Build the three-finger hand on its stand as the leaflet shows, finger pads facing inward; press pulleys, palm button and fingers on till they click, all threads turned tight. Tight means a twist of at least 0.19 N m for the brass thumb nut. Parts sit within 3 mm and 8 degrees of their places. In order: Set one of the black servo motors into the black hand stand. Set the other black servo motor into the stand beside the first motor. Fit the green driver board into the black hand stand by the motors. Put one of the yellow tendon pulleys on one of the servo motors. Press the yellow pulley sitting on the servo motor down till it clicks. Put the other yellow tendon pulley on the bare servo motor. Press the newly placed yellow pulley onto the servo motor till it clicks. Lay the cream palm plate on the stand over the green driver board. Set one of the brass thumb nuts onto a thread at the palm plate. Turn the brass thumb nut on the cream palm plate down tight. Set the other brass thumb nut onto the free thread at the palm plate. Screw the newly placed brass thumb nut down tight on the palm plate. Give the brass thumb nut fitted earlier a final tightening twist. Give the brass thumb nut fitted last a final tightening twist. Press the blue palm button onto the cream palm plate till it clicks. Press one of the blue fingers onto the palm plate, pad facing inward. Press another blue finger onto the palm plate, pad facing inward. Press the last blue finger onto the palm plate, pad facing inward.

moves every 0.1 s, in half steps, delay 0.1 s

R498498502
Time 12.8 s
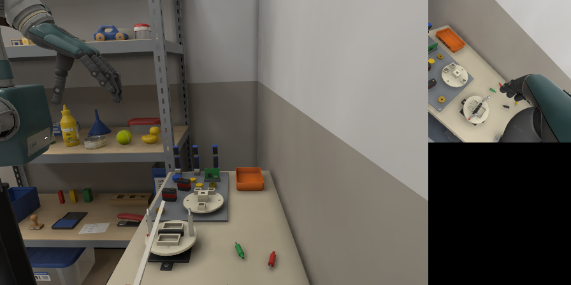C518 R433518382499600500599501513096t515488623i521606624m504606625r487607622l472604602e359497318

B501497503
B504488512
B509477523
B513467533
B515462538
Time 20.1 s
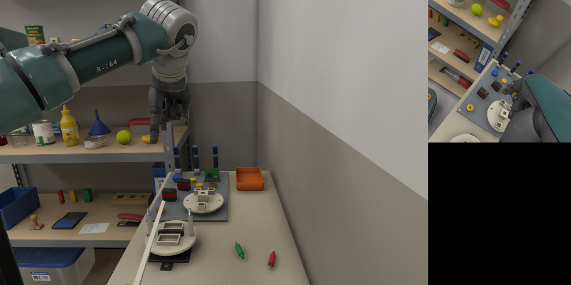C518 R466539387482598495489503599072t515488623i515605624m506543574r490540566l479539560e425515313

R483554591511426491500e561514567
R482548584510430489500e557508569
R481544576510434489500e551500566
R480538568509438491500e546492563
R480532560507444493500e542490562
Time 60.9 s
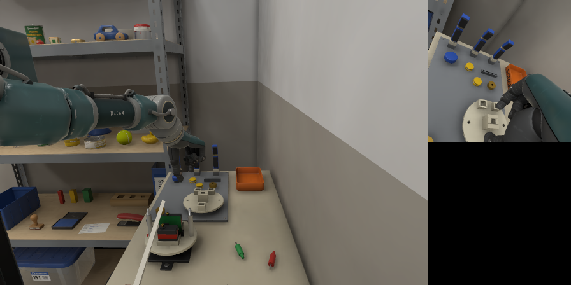C518 R474573414503600506546494589023t515520625i515573626m506543574r490540566l479539560e430511316

R510502572498522502500t500501500i500498500m500500499r500499500l500501500
R510506572498522502500m500500501r500500501
R508514570498522502500t500498500i500502500m500500501r500500501e539526566
R507524568498520502500
R508534562498518500500l501499500
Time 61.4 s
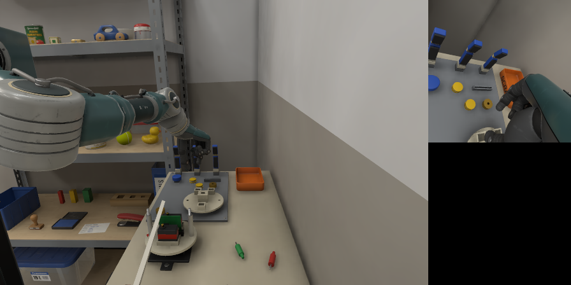C518 R477574431501600503561497579020t515522624i515571626m506543574r490540566l478540560e442519333

R505548549498516500500
R503558535498514500500
R501564520498510502500
R501560510498508500500
R499538504
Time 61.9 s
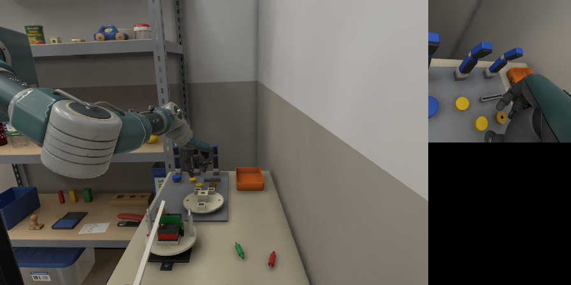C518 R479588445500600500573500569020t515522624i515571625m506543574r490540566l479539560e445529346

hold
hold
hold
hold
R498504502
R498508502
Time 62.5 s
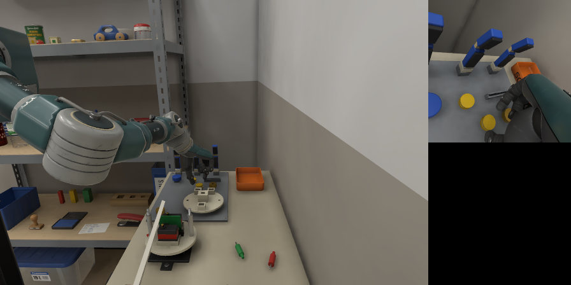C518 R479593445500600500574500567020t515522624i515571625m506543574r490540566l479539560e444531348

R497510504
R498510502
R498510502e502498500
R498508502
R498508502
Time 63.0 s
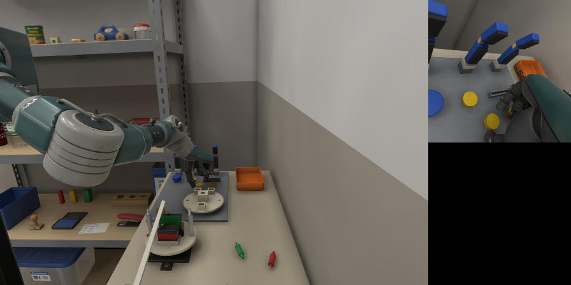C518 R479596445500600500574500567020t515522624i515571625m506543574r490540566l479539560e444532348

R496510501
R496510501
R498508502
R498506502
R498500502
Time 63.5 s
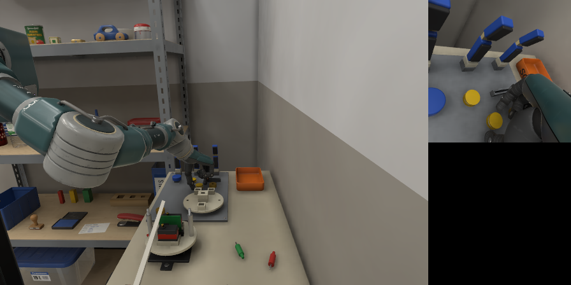C518 R479598445500600500574500567021t515522624i516571625m506543574r490540566l479539560e444533349

Rt500504500i500496500m500500499r500500499l500500499
Rt500507499i500494499m500500497r500500497l500500497
Ri500494499
Rt500505499i500496499m500500497r500500497l501500497
Rm500500497r500500497l501501497
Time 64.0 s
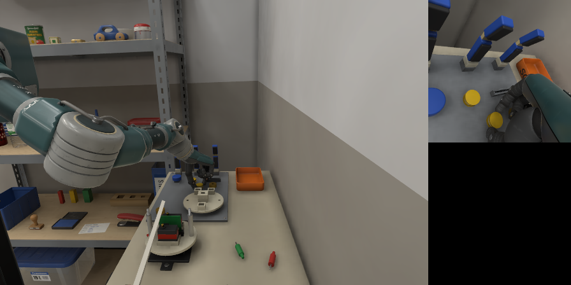C518 R479598445500600500574500567012t515528623i516566624m506543571r490540563l479539557e444533349

Rt500502500i500498500m500500497r500500497
Rt501505499i501495499m500500497r500500497l500501498
R498496502t501506499i501494499m500500497r500500497l500500498
R498492502t501507499i501493499m500500497l500500498
R498476502t500507499m500500497r500501498l500501498
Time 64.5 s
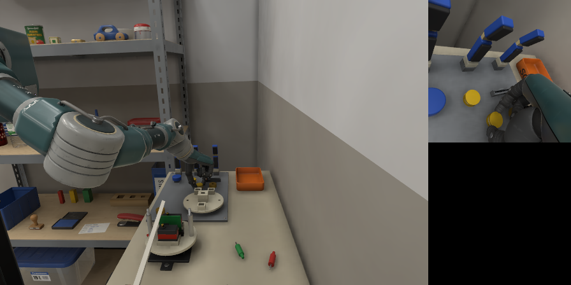C518 R479598446500600500574500567010t516529623i516564624m506543566r490540559l479540553e444533349

R498448500i501493498m500501498
R496418499t500508498i501492498m500501498
R496396497m500501499r499501499l500501499
R493398479500502500500m500501499e508448471
R485430437500508502500
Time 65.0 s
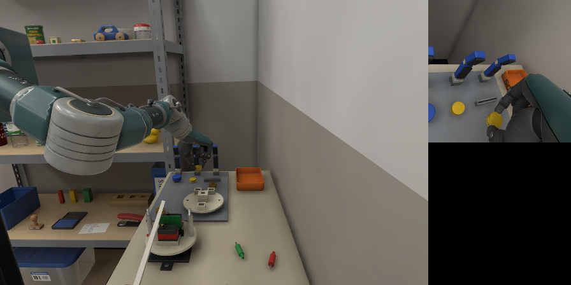C518 R479582445501600500574500567010t515530624i516564625m506544563r490541557l478541551e446527346

R478466400500514502500r500502499
R474488383500520500500
R474498381500526500500
R474500383500528502500
R476500386500530502500
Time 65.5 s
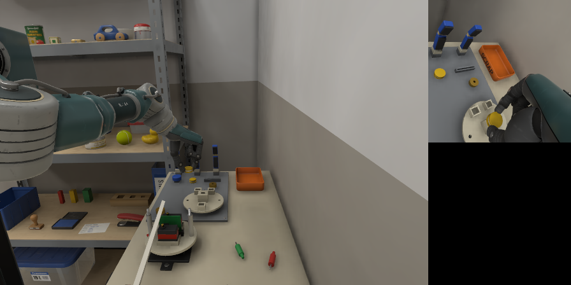C518 R474572416500600500585500553010t515530624i516564625m506545563r490543556l478542551e436518324

R476500386500532500500
R474500383498530500500
R474500381498528500500
R475500388500524500500
R478506398500518500500
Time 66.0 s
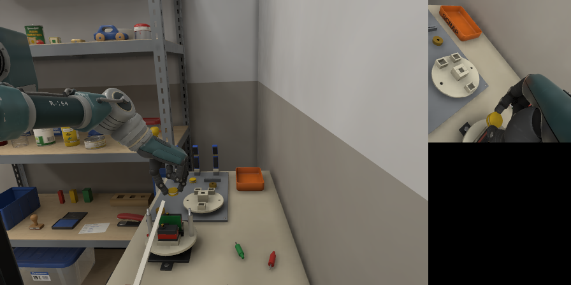C518 R469572385500600500596500528010t515530624i516564625m506545563r490543556l478542551e415507304

R481516421498512502500
R488532454
R495536481
R499522496
hold
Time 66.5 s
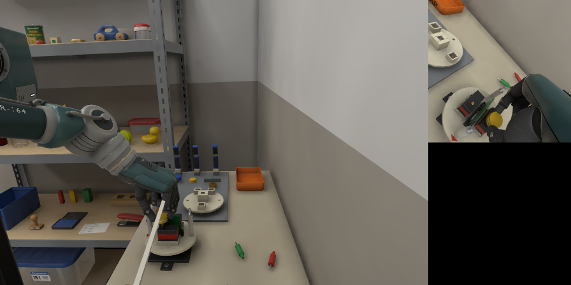C518 R466579370499600500598501521010t515530624i516564625m506545563r490543556l478542551e403498298

hold
R496498499
R496500499500500498500
R494502501499500496500
R494502501499500496500
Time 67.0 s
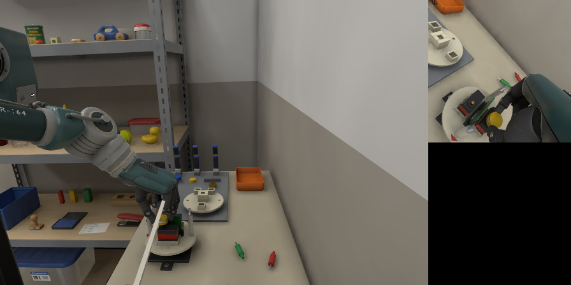C518 R466579370500600500598500521010t515530624i516564625m506545563r490543556l478542551e403498298

R496504501t502508498
R498506502
R498506502
R498504502
R498506502
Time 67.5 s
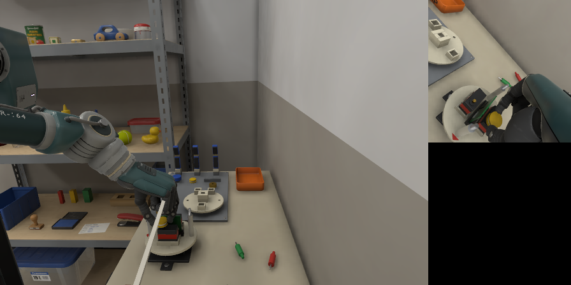C518 R465581370502600499598498521010t516530624i516564625m506545563r490543556l478542551e403499298

R498506502
R498506502
hold
R498502502
hold
hold
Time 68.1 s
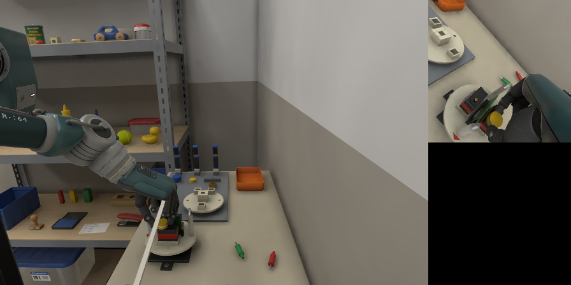C518 R465582370502600499598498521010t516530624i516564625m506545563r490543556l478542551e404499298

Rt500507498i500493498
R498502502t500503499i500497499
Rt500499500i501500500
Rt500499500i501501500
R498500500t500498500i500502500
R498498502t500498500i500502500
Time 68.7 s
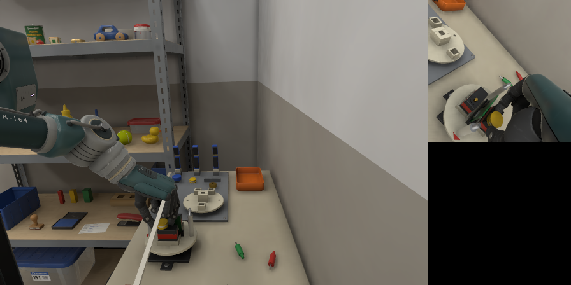C518 R465582370502600499598498521012t516529624i516565625m506545563r490543556l478542551e404499298

R498496502i500502500
R497492504t500498500m500499504r500499502l500499501
R498482502t499498500i499502500m500499506r500499504l501498505
R494474499500500500500t499498501m500500506r500497505l500499504
R482476498500500502500t499498501m500500506r500498506l500499503
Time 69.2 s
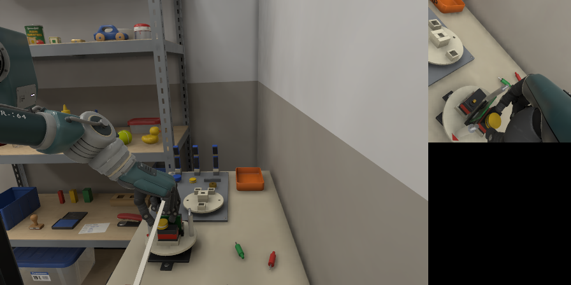C518 R466580370502600499598498521016t516526624i516569625m506544567r490542559l479540554e403499298

R472484496502500502500m500500502r500500504l501498503
R471498494m500500502r500501503
R475506494m500500502r500500502l501499502
R486506498500500502500r500500502
R494502501m500500502l500500501
